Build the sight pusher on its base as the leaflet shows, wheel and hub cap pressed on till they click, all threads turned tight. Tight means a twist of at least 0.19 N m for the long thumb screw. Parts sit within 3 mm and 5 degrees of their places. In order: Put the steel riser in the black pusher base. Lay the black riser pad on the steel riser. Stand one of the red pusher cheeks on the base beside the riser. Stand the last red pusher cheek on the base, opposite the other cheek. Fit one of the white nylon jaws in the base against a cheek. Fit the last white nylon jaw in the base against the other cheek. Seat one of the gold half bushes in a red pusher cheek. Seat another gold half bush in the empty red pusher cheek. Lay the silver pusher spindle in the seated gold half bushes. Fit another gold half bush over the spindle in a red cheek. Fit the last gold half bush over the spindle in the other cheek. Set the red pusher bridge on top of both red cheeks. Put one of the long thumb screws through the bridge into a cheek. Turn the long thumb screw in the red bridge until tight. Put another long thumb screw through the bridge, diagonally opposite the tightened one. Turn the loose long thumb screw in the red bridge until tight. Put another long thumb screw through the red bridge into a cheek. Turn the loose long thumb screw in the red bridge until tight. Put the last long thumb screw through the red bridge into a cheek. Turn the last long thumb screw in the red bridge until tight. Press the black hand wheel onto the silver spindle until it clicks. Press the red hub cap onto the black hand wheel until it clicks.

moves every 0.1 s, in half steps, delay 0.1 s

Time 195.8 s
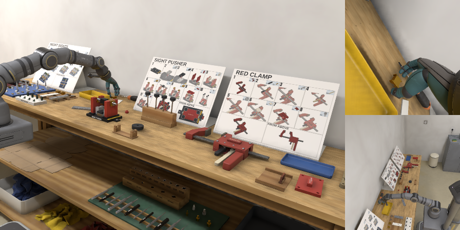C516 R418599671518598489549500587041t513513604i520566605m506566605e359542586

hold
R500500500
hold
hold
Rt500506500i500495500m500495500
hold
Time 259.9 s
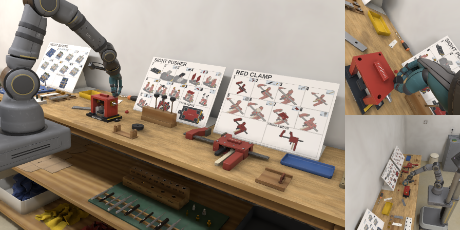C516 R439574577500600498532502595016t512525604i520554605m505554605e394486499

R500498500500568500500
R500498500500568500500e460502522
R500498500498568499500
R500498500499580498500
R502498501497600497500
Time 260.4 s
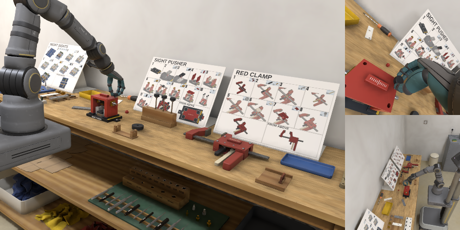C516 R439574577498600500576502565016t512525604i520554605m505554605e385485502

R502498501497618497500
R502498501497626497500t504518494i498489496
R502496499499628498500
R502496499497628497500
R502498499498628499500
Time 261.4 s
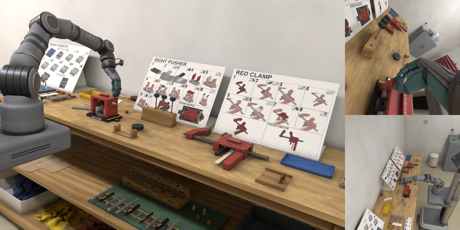C516 R439574578500600501533501406016t513525604i520554605m505553605e386511539

R501496498499600502500
R501496498499558502500
hold
hold
hold
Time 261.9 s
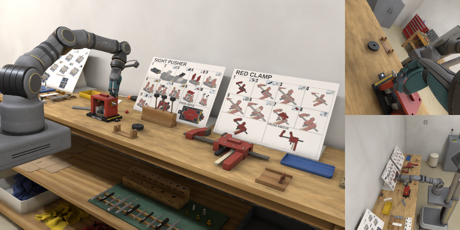C516 R439574578500600501479501402016t513525604i520554605m505553605e394518542

hold
hold
R501496496
R501494496
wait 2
R501490496500498500500t502513496i498492498m500495498
R501486496500488500500t501504499i500498499m500498499
R501486496500454500500t500499500i500501500m500501500
R501488496500414500500t500499500i500502500m500502500
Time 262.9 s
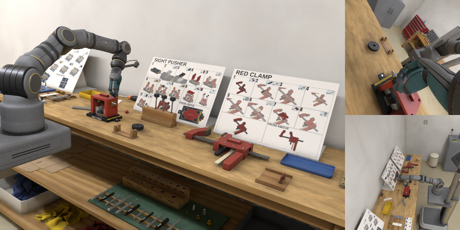C516 R439573578500600501481501402017t513524605i520554605m505553605e394518542

R501494498500386500500t500499500i500503500m500503500
R500498500500374500500t500498500i500503500m500503500
R500500500501372498500t500495500i500504500m500504500
R500500500501372498500t500496500
R500500500501374498500m501503501
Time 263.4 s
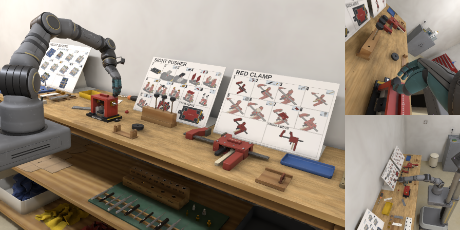C516 R439572577499600501557501418024t513521605i520558605m505557605e381504534

R500500500498374499500i500501500
R498500499500372500500
R498500499500372500500
R498500499502374501500
R500500500500378500500
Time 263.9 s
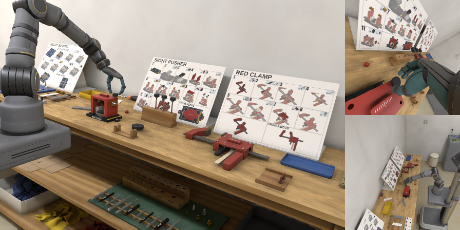C516 R439572577499600499600501501029t513518605i520560605m505560606e379489514

R501500498502394501500
R502500499502414501500
R504498499502428501500
R504498501500434500500e533498479
R504498499500434500500
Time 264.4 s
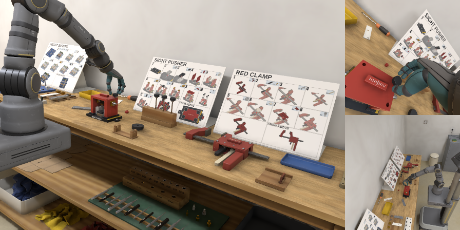C516 R439572577500600499566501575029t513518605i520560605m505560606e387485500

R502498499500432500500
R502498501502430501500e542504492
R501500504501418502500
R501500502501400502500
R501498502501382502500
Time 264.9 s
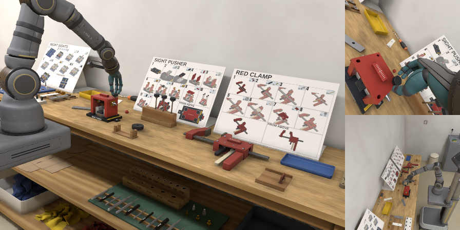C516 R439572577501600498525501597029t513518605i520560605m505560606e394485498

R502498501501374502500
R502500501499372502500
R501502498500372500500
R501502498500374500500
R501502498499374502500
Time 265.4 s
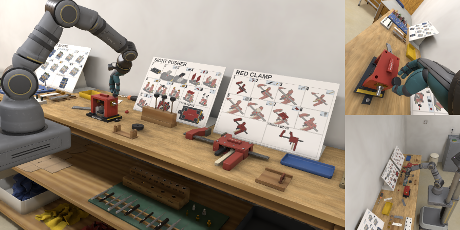C516 R439572577501600500429501571029t513518605i520560605m505560606e414496506

R501502498498374501500
R502502499498374499500
R500500500498374499500
R500500500498376499500
R500504500498392499500
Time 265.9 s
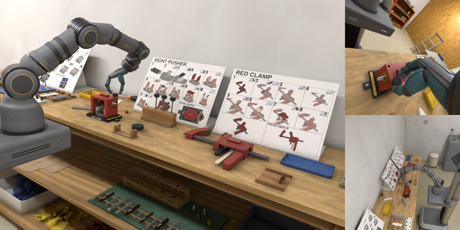C516 R439572577500600501400501491029t513518605i520560605m505560606e422510518

R500510500498418499500
R501512498499452498500
R501508498499478498500
hold
hold
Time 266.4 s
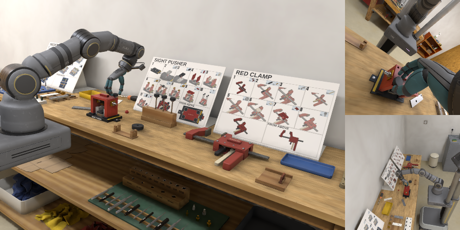C516 R439574577500600501421501439029t513518605i520560605m505560606e420518527

hold
hold
hold
R500502500
hold
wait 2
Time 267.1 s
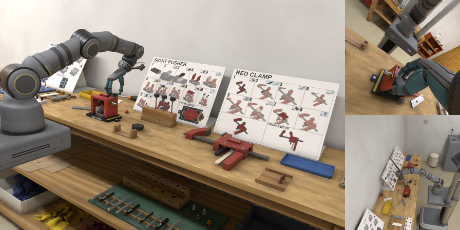C516 R439574577500600501421501438029t513518605i520560605m505560606e420518528

Rt500504500i500497500m500496500
Rt500506500i500495500m500494500
hold
R500500500500502500500t500505500i500495500m500494500
R500500500500504500500t499500500i500495500m500499500
R500500500500514500500i500495500m500499499
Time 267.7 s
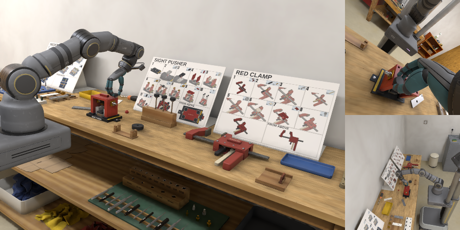C516 R439574577500600501421501439019t513522605i520554605m506554606e420518528

R502500501500550500500t500506498i499499499m500496498
R502500501500590500500t501514496i499497498m500493497
R502498499500618500500t502518495i499494498m499491497
R501498498502628501500t502517495i499492498m499490497
R501498498502630501500t502518494i498491497m499490496
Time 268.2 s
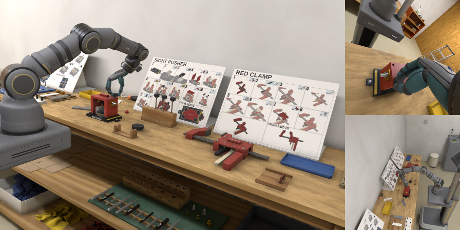C516 R439574577501600500401501488017t512524604i520554605m505554605e422513521

R500498500502630501500t503519494i498491497m500489496
R502498501499630502500
R502498501499630502500
R502498499500630500500
R501498498501630498500
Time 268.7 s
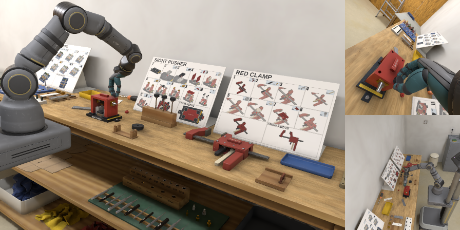C516 R439574578500600499436501577016t513524605i520553605m506553606e415496505

R501498498501630498500
R501498498500626500500
R501498496500608500500
R501498496500588500500
R501498498501574498500
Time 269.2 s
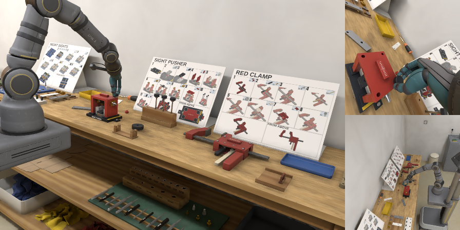C516 R439574577500600499524501597016t513525604i520554605m506554606e397486499

R501498498500570500500e452496513
R501498498500568500500
R500498500500566500500
R501498498501566498500
R501500498499576498500
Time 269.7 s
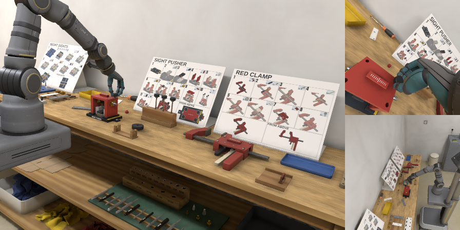C516 R439574577499600500570501572016t514525604i520554605m506554606e387485501

R502498499498596499500
R502498499498616499500
R502498499499626498500e462536587
R502498499497630497500
R502498499499630498500
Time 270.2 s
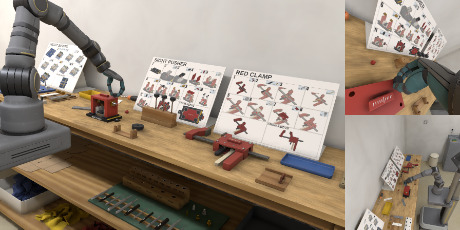C516 R439574577499600500600501500016t514524605i520554605m506553606e381488512

R502498499498630499500
R502498499500628500500t500519494
R502498499500628500500
R502498499500628500500
R502498499500628500500
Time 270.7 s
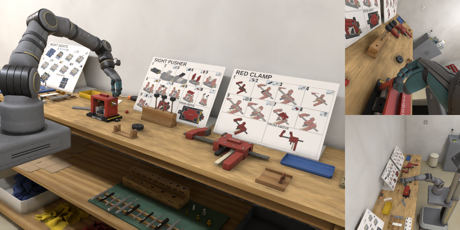C516 R439574577500600501554501416017t513524605i520553605m506553606e380503533

R502498499499628502500
R501498498499608502500
R502498499499566502500
hold
hold
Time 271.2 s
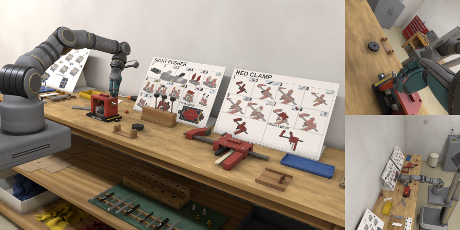C516 R439574577500600500479500402016t513524605i520553605m506553606e394518542

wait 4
R502496499
hold
hold
R501492498500498500500t501511497i499495499m499494498
R501488498500490500500t500501500i500499500m500499500
R501488498500454500500t500499500i500501500m500501500
R501490498502414501500t500499500i500502500m500501500
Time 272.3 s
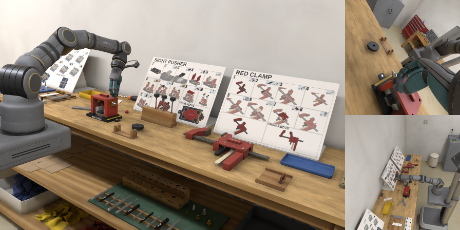C516 R439574577500600500480500402018t513523605i520554606m505554607e395518542

R501494498500384500500t500498499m500502499
R501498498500374500500t500498500i500503500m500502500
R501498498500372500500t500495500i500505500m500506499
R501500498500372500500t500497500m500505499
R500500500501372498500m500503499
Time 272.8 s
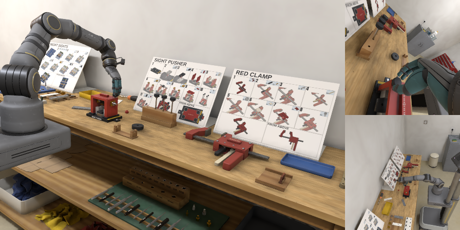C516 R439573577499600501556501417025t513520605i520557605m506558606e381504534

R500500500501372498500
R500500500500372500500
R500500500500372500500
R500500500500372500500
R500500500502376501500
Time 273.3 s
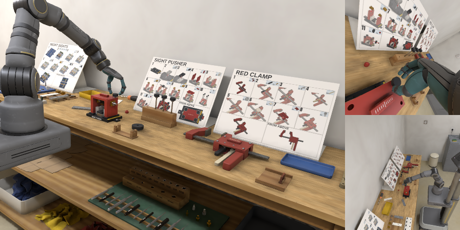C516 R439573577499600499599501511030t513518605i520560606m506561605e380488510

R501500498502394501500
R502500499502414501500
R502498499500428500500
R504498499500432500500e536498475
R502498499500432500500
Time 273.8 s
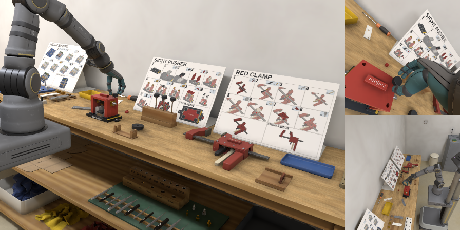C516 R439573577500600499570501572030t513518605i520560606m506561605e386485501

R504498499502432501500
R501498502501430502500e545506488
R501500502501418502500
R501500502501398502500
R501498502501382502500
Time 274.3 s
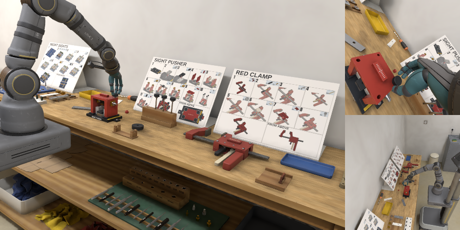C516 R439573577501600498524502597030t513518605i520560606m506561605e395486498

R501498502501374502500
R502502501501390502500
R502510499499416502500
R501512498499450502500
hold
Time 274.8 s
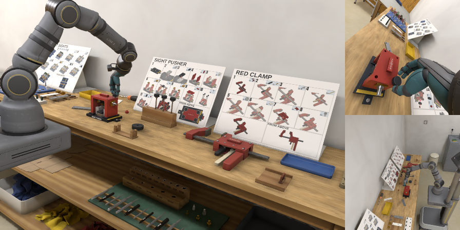C516 R439573577501600500440501580030t513518605i520560606m506561605e413495503

hold
hold
R500500500500500500500
Rt500502500i500499500
Rt500506500i500494500m500495500
Rt500506500
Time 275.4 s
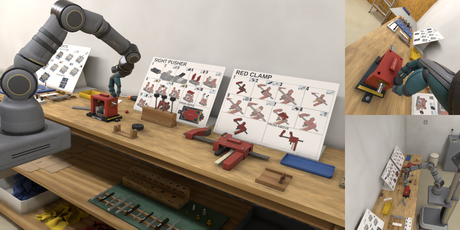C516 R439574577501600500435500576028t513519605i520560606m506561605e414495504

Rt500506500i500494500m500495500
R502500501500502500500t500505500i500498500m500495500
R502500499500504500500t500499500m500495500
R502500499500508500500t500506498i499495499m500498499
R501500498500534500500t501513496i498492498m499495498
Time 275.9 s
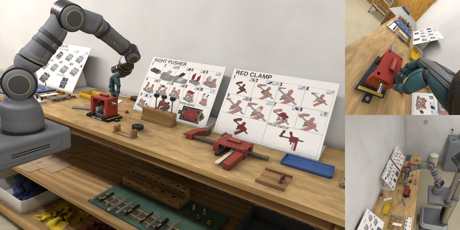C516 R439574577500600500436500577020t513523605i521555606m506555606e414495504

R502500501500574500500t502520493i498489496m499492496
R500498500500606500500i498489496
R502498501500622500500t502519493i498488496m500491496
R502498501500616500500t502519494m500492497
R502498499500600500500i498489497
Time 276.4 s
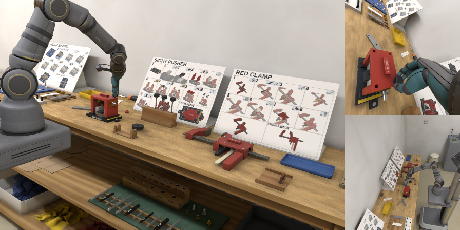C516 R439574577500600499496501600016t512525604i520554605m505554605e403489500

R502500499498584499500
R502500499500576500500t503517494
R502500501500572500500t502514496i498490497m500494498e452494515
R502498501500570500500t502513496i499491497
R502498501500568500500
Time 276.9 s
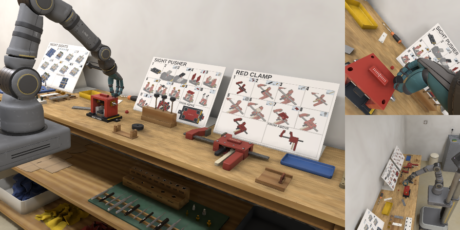C516 R439574577499600499555501583017t513525604i520554606m505554605e391485499

R502500501500578500500
R502500499501590498500t502516495i498490497m499493497
R504498499499606498500t503519494i497489497m499491497
R504498499499618498500m499491496e461526574
R504498499501624498500
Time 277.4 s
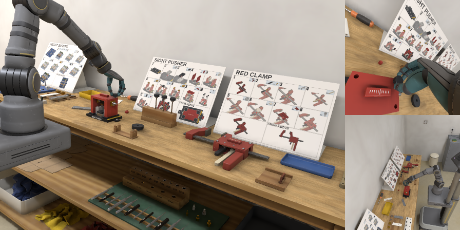C516 R439574577499600499595501531016t513525605i520554606m505554605e383486506

R502498499501626498500t502520493m500493497
R502498499500628500500
R502498499499628502500
R502500499499628502500
R502500499499626502500
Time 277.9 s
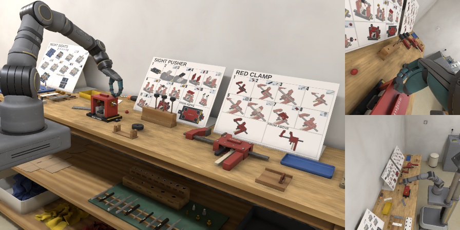C516 R439574578500600501579501439016t512524605i520553606m505553605e378497526

R502500499499628502500
R503498497499628502500
R503498497499614502500
R503498497501574502500
R503498497501534502500
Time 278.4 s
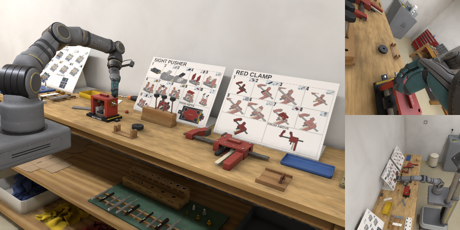C516 R439574578501600500498500400016t511525604i520553606m505554605e390514541

hold
R501498498t506520493
hold
Rt504513496i499493498m500495498
R503492497501498502500t500503499i500498499m500499499
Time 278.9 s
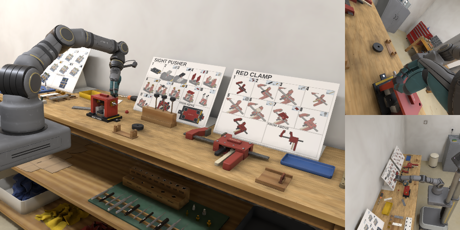C516 R439574578500600500490500400016t512524605i520553606m505554605e393517541

R502490499500484500500t499499500i500501500m500501500
R502490499500444500500t499499500i500501500m500502500
R501494498500406500500t500499500i500502500m500502500
R501496498500380500500t500498500i500503500m500502500
R501498498500372500500t500495500i500507500m500505500
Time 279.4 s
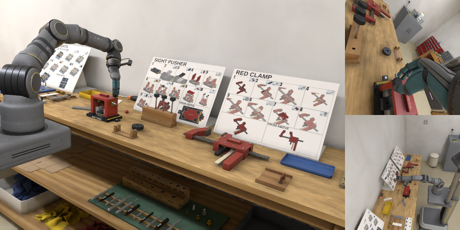C516 R439573577500600501527501404021t511522605i520555606m505556605e388512539

R500498500500370500500t501495500i500505500m500503500
R500500500500372500500t501498500m500502500
R500500500500372500500
R500500500500372500500t501501500
R498500499500372500500
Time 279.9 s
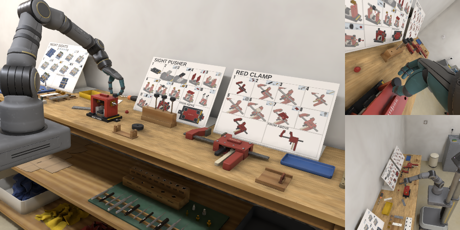C516 R439573577499600500595501469030t512518605i520560606m505560605e378495523

R498500499500374500500
R500500500502380501500
R501500498502388501500
R502500499502404501500
R502498499502418501500
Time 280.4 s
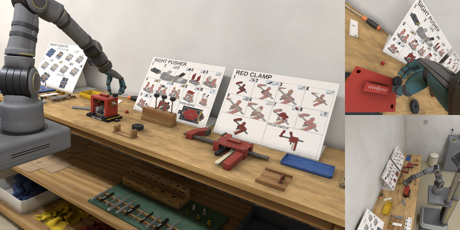C516 R439573577500600499577501563029t512518605i520560606m505560605e384485503

R504498499502428501500e539498474
R504498499500430500500
R504498499499426502500e549506483
R501498502501420502500
R503498505503412503500
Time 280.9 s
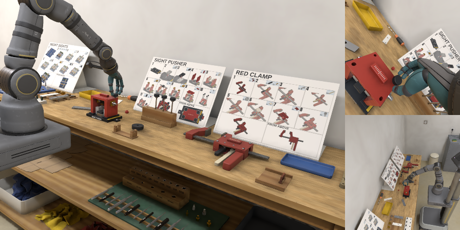C516 R439573577501600497537502593029t512518605i520560606m505560605e391485499

R501496504503398503500
R501498504501384502500
R502498501501376502500
R502502501501380504500
R502508499501404504500
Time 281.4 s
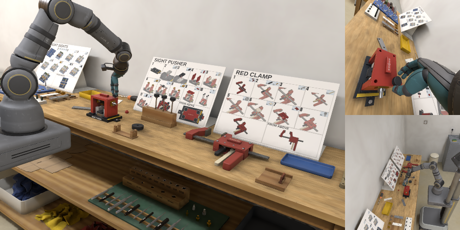C516 R439573577502600500448501586029t512518605i520560606m505560605e410492502

R502514499499434502500
R501512498500466500500
R500506500500486500500
hold
hold
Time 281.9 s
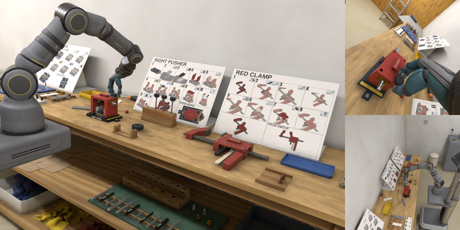C516 R439575577501600500425501566029t512518605i520560606m505560605e416497506

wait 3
R500500500
hold
hold
Rt500502500i500498500
Rt500506500i500493500m500495500
R500498500
Rt500506500i500493500m500495500
Rt500505500i500498499m500495500
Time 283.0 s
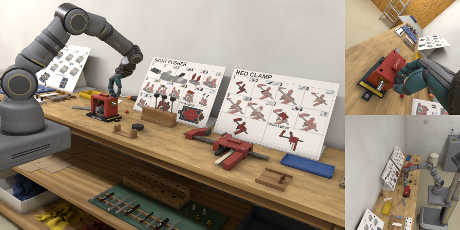C516 R439575577501600500425501566021t512523605i520556606m505556605e416497506

R500500500t501507498i499495498m500497499
Rt502519493i498489496m500492496
Rt503527488i497485495m500488494
hold
Rt503527489i498485495
Rm499488495
Rt503527488
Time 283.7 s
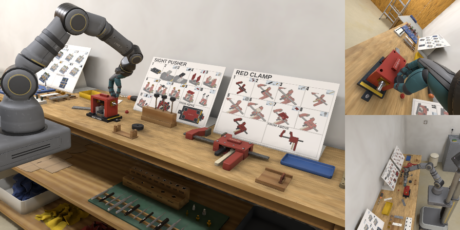C516 R439575577501600500425501566016t513525604i520553605m505554605e416497506

hold
Rt503529487i496485494m500487494
hold
R500498500500526500500t503530486i497484494
R499498502500566500500
R499498502500604500500
R500498500500620500500
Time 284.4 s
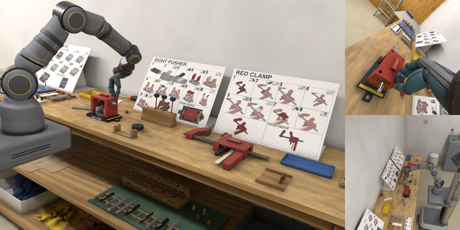C516 R439575577501600500436501577015t512525604i522552605m505554605e413495504

R502498501500622500500
R502500501500618500500t507530486i496486495
R504500499500606500500
R504498499500590500500t509526489i496488495m499487494
R504498499500574500500
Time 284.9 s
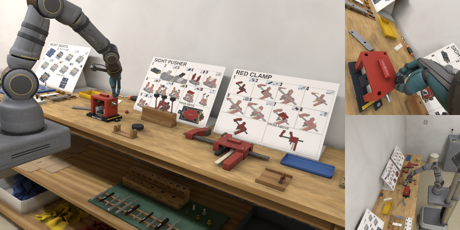C516 R439575577500600499520501598015t509526604i522551605m506555605e396486499

R504500501500566500500t509528487i496486494m499485493
R504500499500564500500t509529486i496485494
R502500499500568500500
R504498499500558500500t511530486
R507498498501536498500
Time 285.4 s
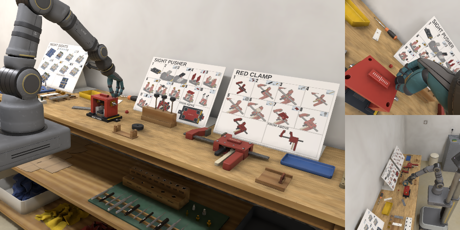C516 R438575578499600499566501575015t508526604i521552605m506555605e388485501

R507498498
Rt514530486m499484493
hold
hold
R504498499499516502500t515530486i496485494
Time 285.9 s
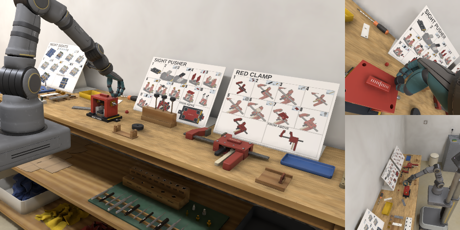C516 R439575578500600500577500564014t507526604i521552605m505554605e386485503

R504498499499530502500
R504498499500542500500
R505498497500544500500t516530485i497484494
R503498497500544500500
R503498497500542500500
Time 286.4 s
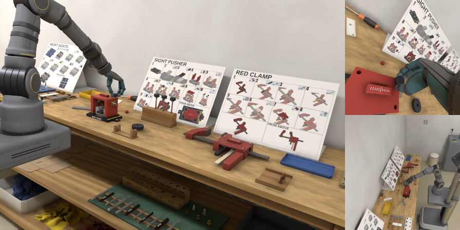C516 R439575578500600500589500545015t508526604i520552605m505554605e385486505

R502498499498530499500
hold
Rt517531485i496483493
hold
hold
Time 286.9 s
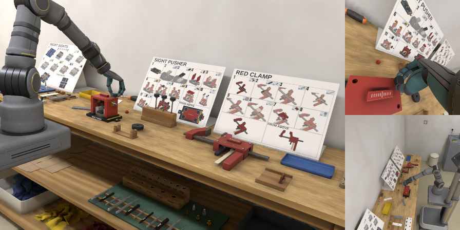C516 R439575578500600499595500530015t508526604i520553606m505553605e384487508

R499498502502512501500
R499498502500524500500m499488494
R499498502500532500500
R501498504500534500500
R500498508502532501500t515531484i499481492m500494497
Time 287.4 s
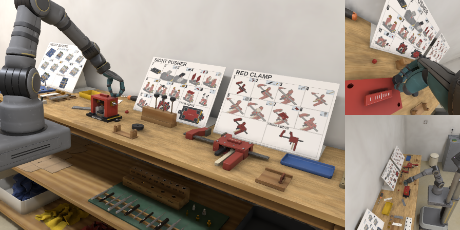C516 R439575576500600499599500517012t511526604i518554606m504547602e383488510

R499498510502534501500
R499498510502534501500
R499498510500532500500i495480491m500498499
hold
R501498511500510500500
